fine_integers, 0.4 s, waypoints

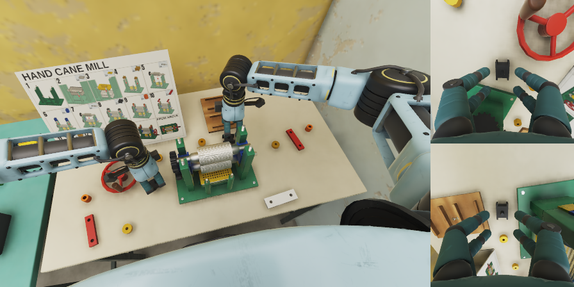R 481 -155 89, -1 0 -100, -99 14 1, 39, tips 19 -28 131, 19 28 131, -19 28 131, -19 -28 131. L 373 120 64, 0 0 -100, 95 32 0, 39, tips 18 28 131, 19 -28 131, -19 -28 131, -19 28 131. Base. Camera 119 -16 649, 48 -12 -87, -23 -97 0
48098,-15510,8884,20525,-23696,-114,3927,1885,-2789,13121,1857,2758,13100,-1857,2787,13107,-1857,-2789,13109,37275,11987,6432,-18321,-25459,6,3935,1844,2792,13110,1857,-2764,13052,-1857,-2793,13054,-1857,2797,13084,0,0,0

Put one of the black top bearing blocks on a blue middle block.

48024,-15464,6522,20582,-23732,-29,3931,1884,-2809,13124,1857,2771,13125,-1857,2851,13105,-1857,-2829,13115,37265,12030,6495,-18326,-25454,9,3965,1844,2734,13109,1857,-2785,13052,-1857,-2811,13055,-1857,2730,13081,-1,10,-1
